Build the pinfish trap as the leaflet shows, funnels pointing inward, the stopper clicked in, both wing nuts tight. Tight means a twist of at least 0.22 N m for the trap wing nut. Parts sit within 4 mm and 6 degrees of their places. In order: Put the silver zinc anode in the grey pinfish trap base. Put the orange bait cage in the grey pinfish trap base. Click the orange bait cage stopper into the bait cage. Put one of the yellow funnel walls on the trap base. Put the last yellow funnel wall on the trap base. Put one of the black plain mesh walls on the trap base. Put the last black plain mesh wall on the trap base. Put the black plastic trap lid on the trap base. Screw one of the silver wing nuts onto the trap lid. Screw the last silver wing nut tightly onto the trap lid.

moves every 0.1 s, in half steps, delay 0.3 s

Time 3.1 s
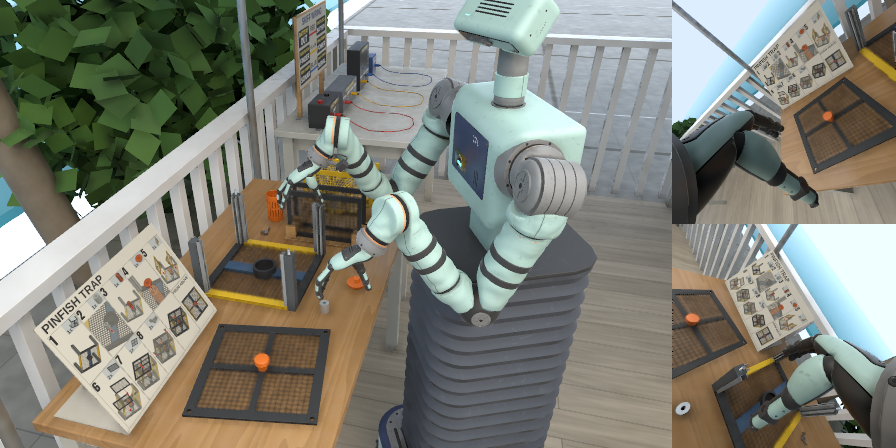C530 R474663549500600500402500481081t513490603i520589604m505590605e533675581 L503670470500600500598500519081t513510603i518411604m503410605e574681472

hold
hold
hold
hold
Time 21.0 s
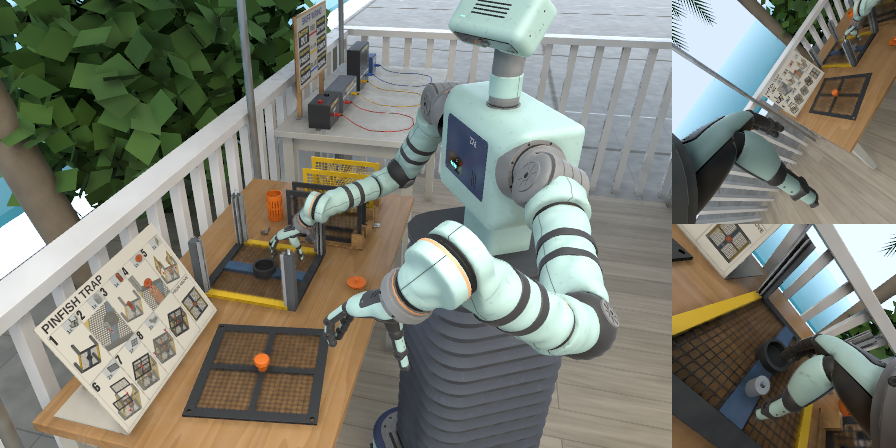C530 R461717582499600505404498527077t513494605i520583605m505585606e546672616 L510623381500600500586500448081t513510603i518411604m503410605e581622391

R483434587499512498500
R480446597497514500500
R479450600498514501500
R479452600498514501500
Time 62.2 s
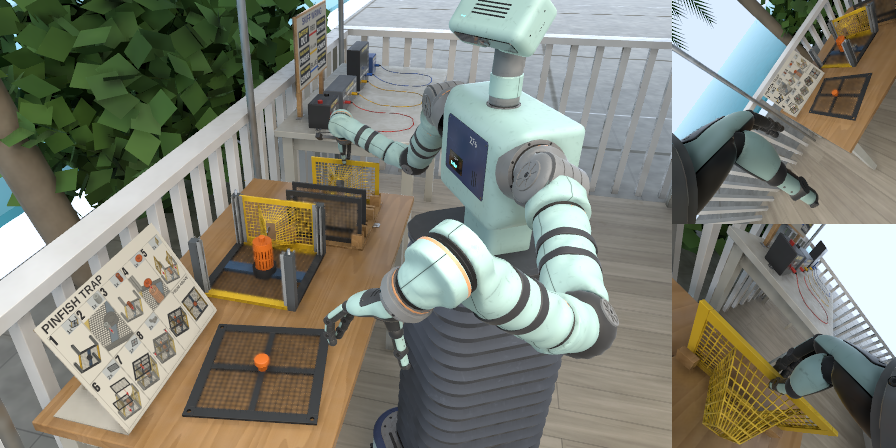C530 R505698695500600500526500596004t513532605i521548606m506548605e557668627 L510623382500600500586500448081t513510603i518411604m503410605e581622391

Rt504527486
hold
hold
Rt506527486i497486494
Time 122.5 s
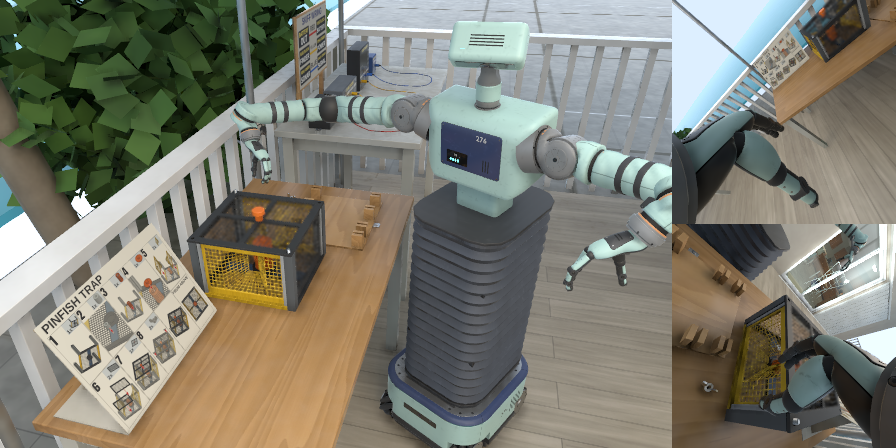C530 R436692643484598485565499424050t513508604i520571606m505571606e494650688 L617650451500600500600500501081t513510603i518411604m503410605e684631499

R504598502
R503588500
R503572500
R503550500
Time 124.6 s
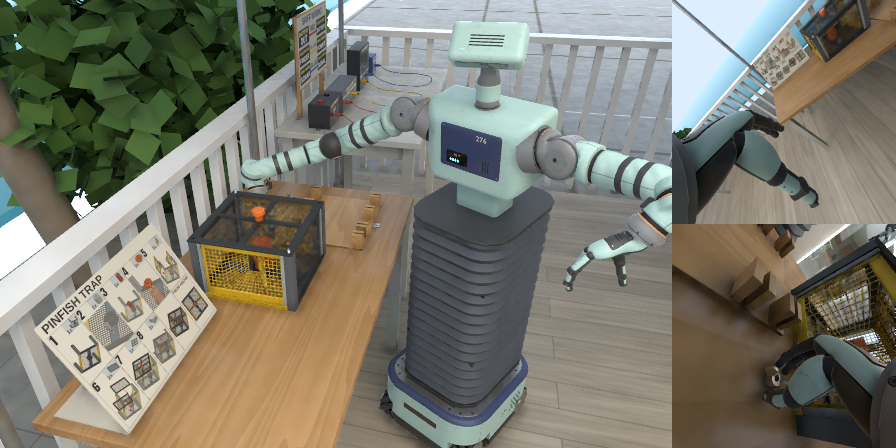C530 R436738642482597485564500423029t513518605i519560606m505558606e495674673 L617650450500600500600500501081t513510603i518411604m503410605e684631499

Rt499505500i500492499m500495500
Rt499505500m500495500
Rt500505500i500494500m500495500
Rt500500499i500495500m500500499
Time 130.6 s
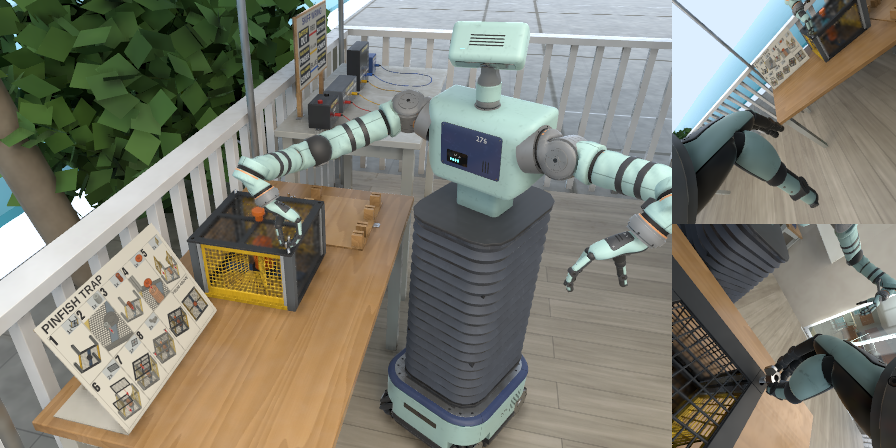C530 R467688544495598479597499474011t513525605i520550605m505547605e484655617 L617650450500600500600500501081t513510603i518411604m503410605e685631500

hold
hold
R501498504
hold
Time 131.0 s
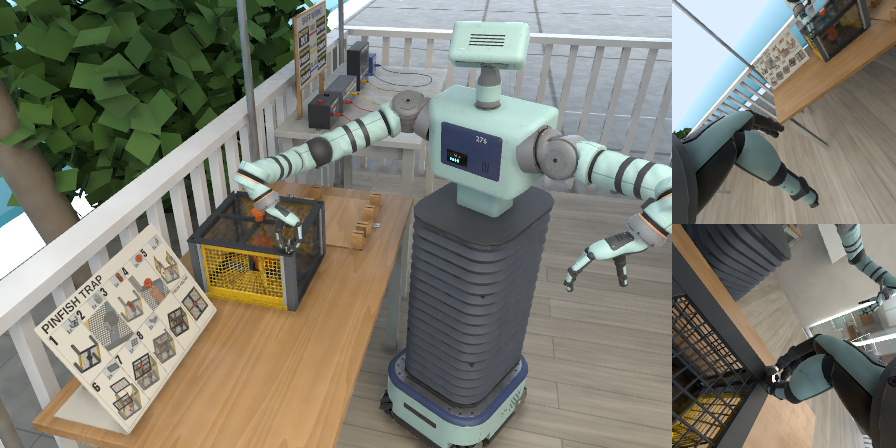C530 R467690544494598479596500474011t513525605i520550606m505547605e484656617 L617650450500600500600500501081t513510603i518411604m503410605e685631500

hold
R501498504500518500500t500507498
R502500503500542500500
R502500503500568500500i499495499m500497499
R501498502500588500500t502508498
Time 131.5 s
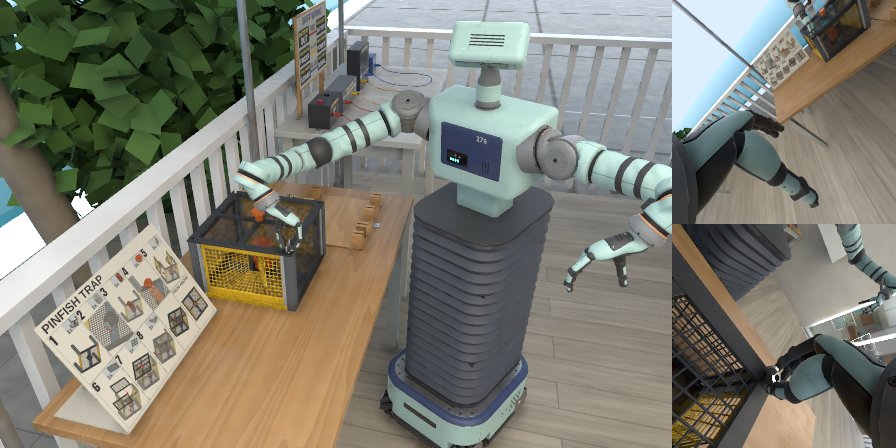C530 R467690544494598479596500472011t513525605i520550605m505547605e484657619 L617650450500600500600500501081t513510603i518411604m503410605e685631500

R500498500498598501500e500530566
R500500500498598501500m500496498
R500498500497582500500i499496498
R501498502497558500500
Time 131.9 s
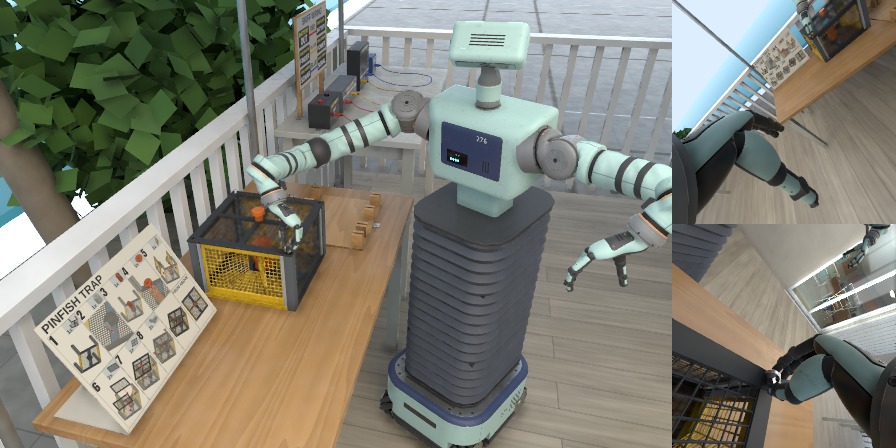C530 R467690544483598487567501426011t511525605i520550606m506548606e483663633 L617650450500600500600500501081t513510603i518411604m503410605e685631500

R500494503497532500500
R500490503
R500490503500502500500t503507498
Rt503508498
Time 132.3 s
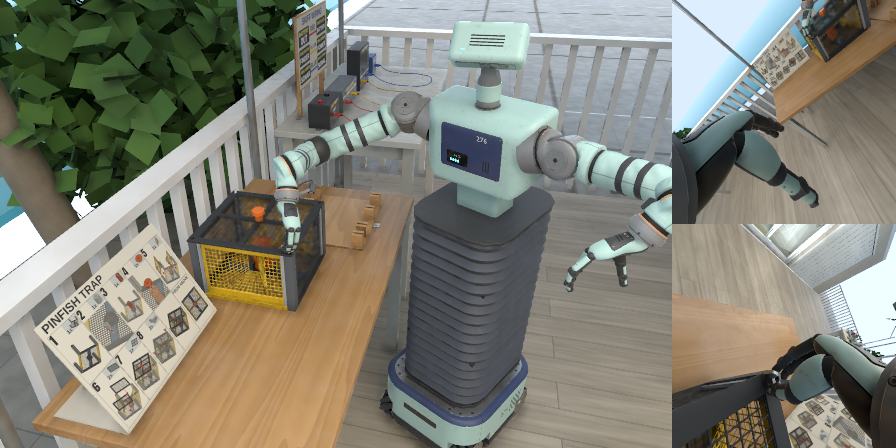C530 R467690544478597496519500402011t511525605i520549605m506548606e483663638 L617650450500600500600500501081t513510603i518411604m503410605e685631499

hold
R502492503
hold
hold
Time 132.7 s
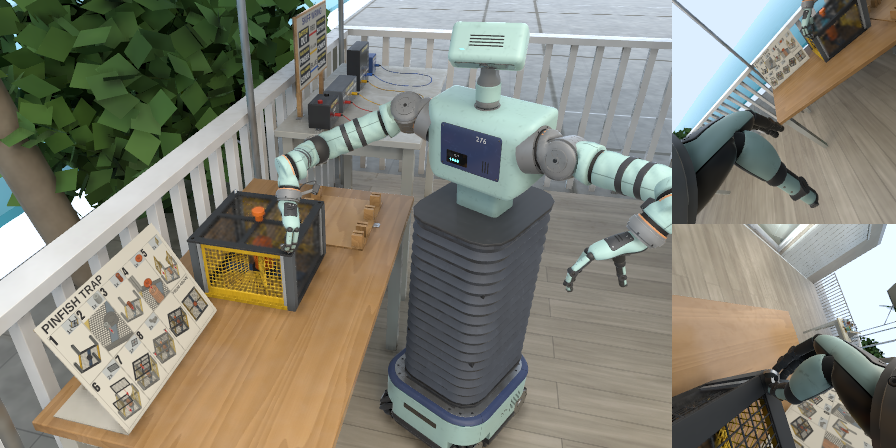C530 R466689544478598497517500401012t512525605i520550605m506548606e482663638 L617650450500600500600500501081t513510603i518411604m503410605e685631500

R501494502t501506499i499497499m499497499
R503494500t500502500i500499500m500499500
R503494498t500499500i500501500m500501500
R504494495i500502500m500502500
R504496495t500499499i500503500m500503500
R504496495t501500499i500503500m500503500
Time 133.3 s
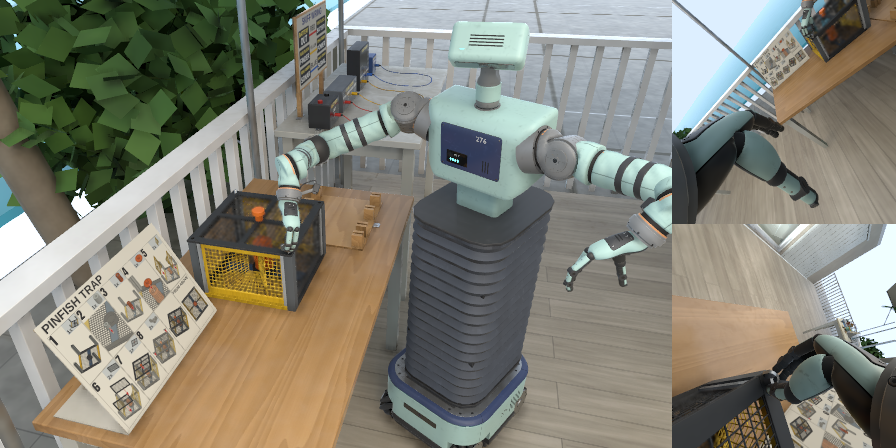C530 R467689544478598496517500401014t512523605i520550605m506548606e482663638 L617650450500600500600500501081t513510603i518411604m503410605e685631500

R515496494499498498500t501497499i500506500m500507500
R527496493499498496500t501493499i500510500m500513499
R530498487501496494500t501489499i500513500m500515500
R523498477503496493500t502490499m500511500
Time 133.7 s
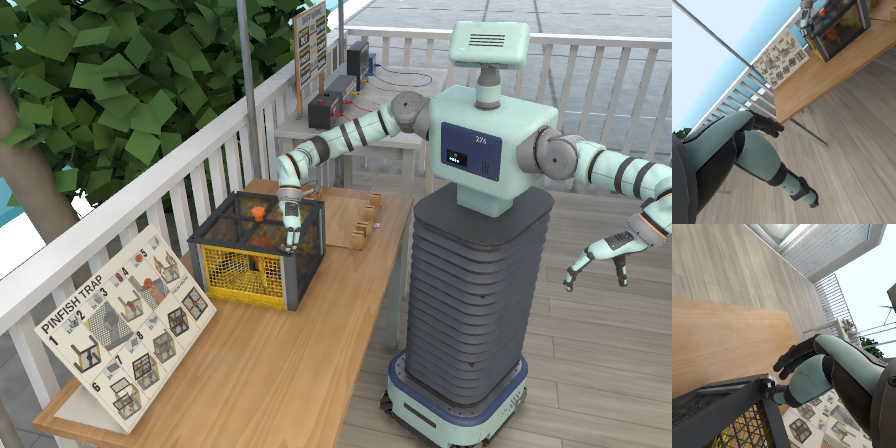C530 R468688542479598496517500402023t512518605i520554605m506553606e482663636 L617650450500600500600500501081t513510603i518411604m503410605e685631500

R509498471501496492500t503494499
R499496471500496493500t503499500
R487496475501498494500t502502500
R478498479501498494500t501504501
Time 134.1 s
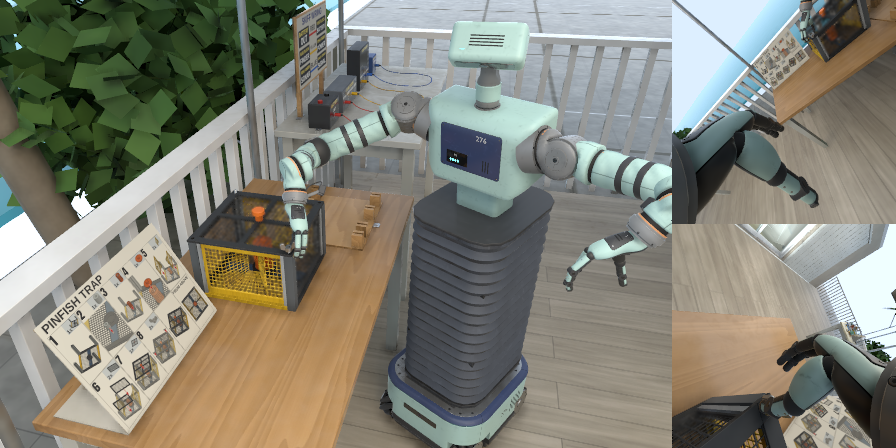C530 R473689538484599497520500402051t512504604i520567605m506567605e483662631 L617650450500600500600500501081t513510603i518411604m503410605e685631500

R470498492501496494500t498506500
R466498504501496494500t495507500
R467498516499496496500t493506500
R470500526499496496500t491504500
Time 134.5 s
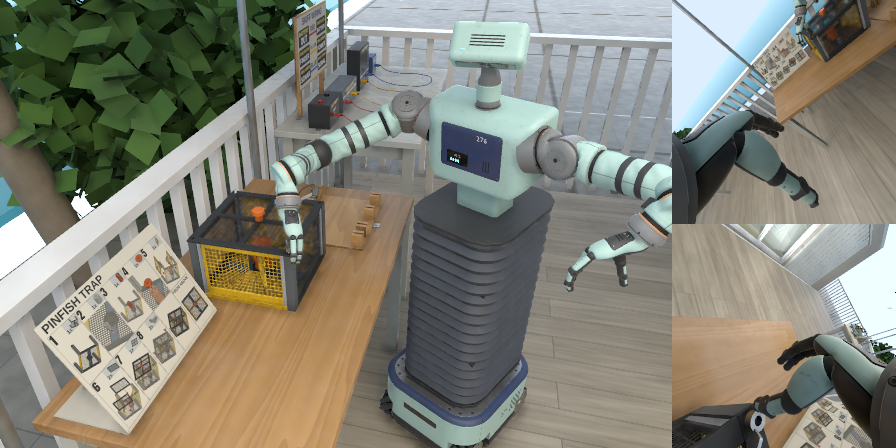C530 R469689533489599498523501403050t519505604i520567605m506568605e484661625 L617650450500600500600500501081t513510603i518411604m503410605e685631500

R481500535501496494500t490501500
R495500538503496493500t492497500
R510498535503496493500t495495500
R521498530501496494500t499494501
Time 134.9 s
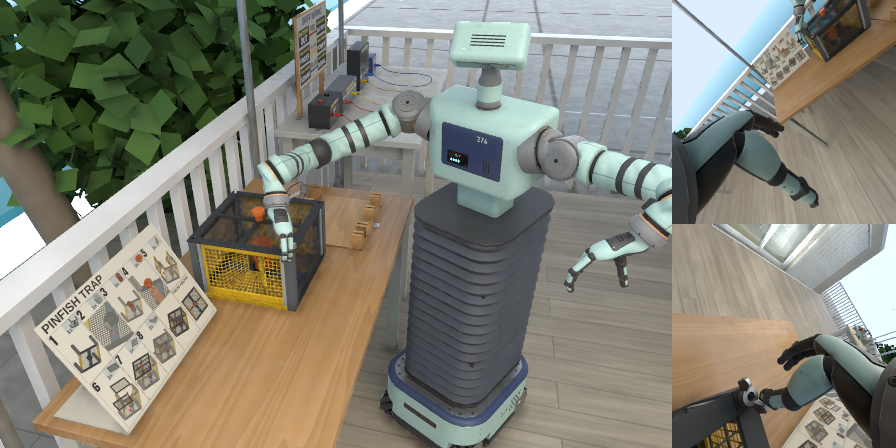C530 R464689537493600498525500403040t513515604i520567605m506568605e483660627 L617650450500600500600500501081t513510603i518411604m503410605e685631500

R530498518501496494500
R533498506503498493500t503495501
R531498493501498494500t505497500
R526498482500496497500t506498500
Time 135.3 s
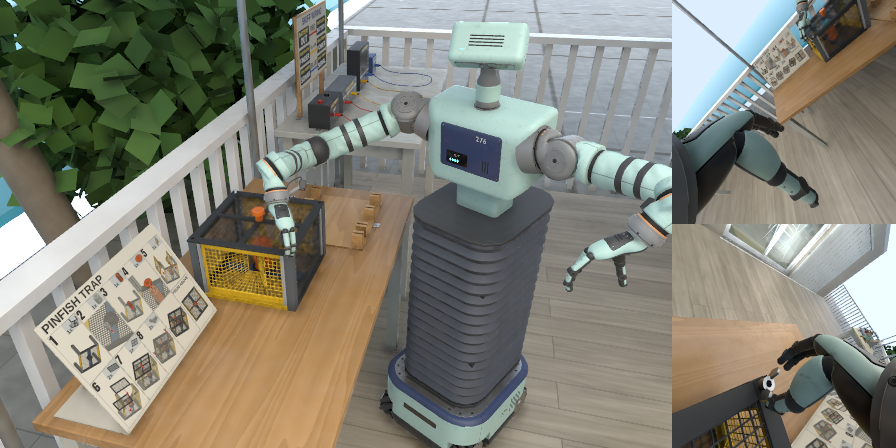C530 R468689542497600499528500404045t507510604i520567605m506568605e482661632 L617650450500600500600500501081t513510603i518411604m503410605e685631500

R516496474499496498500t507500500
R507496471499496498500t507503500
R495496472t506505500
R483498475500498500500t504508500
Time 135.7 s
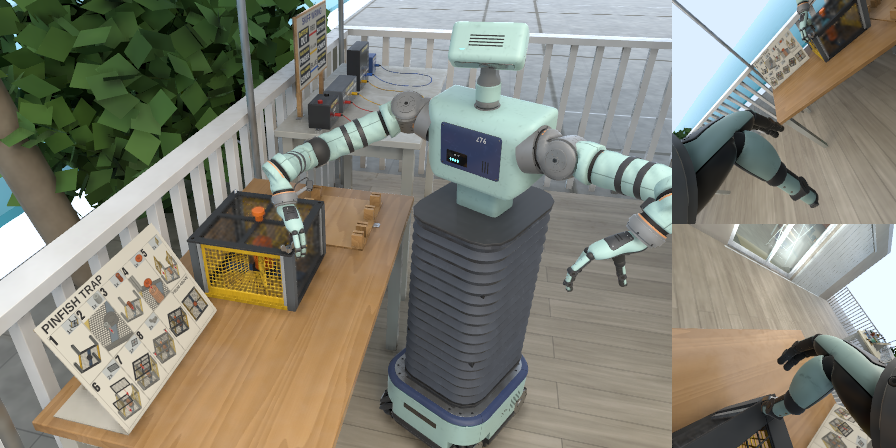C530 R473689539500600500530500405051t510504604i520567605m506568605e483661628 L617650450500600500600500501081t513510603i518411604m503410605e685631500

R474498484500496503500t501509500
R469498495t497509500
R467498509498496501500t495508500
R470498521
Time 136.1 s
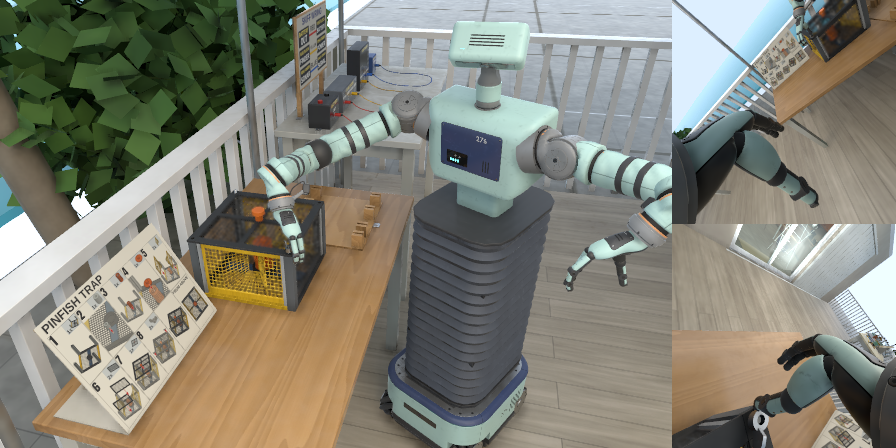C530 R470689534500600500533500405049t519506604i520567605m506568605e484660622 L617650450500600500600500501081t513510603i518411604m503410605e685631500

R479500532500496500500t492502500
R489500537500496500500t491498500
R504500537500496500500t492494500
R514498534500496500500t495492500
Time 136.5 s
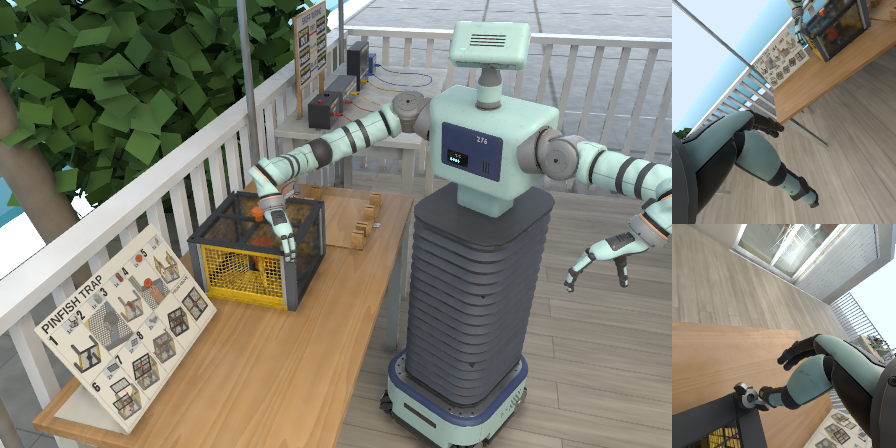C530 R465689536500600500535500406037t517518604i520567605m506568605e483659623 L617650450500600500600500501081t513510603i518411604m503410605e685631500

R526498523500496500500t499492500
R534498513500496500500t501492501
R533496499t504494501
R530496487499498498500t506496501
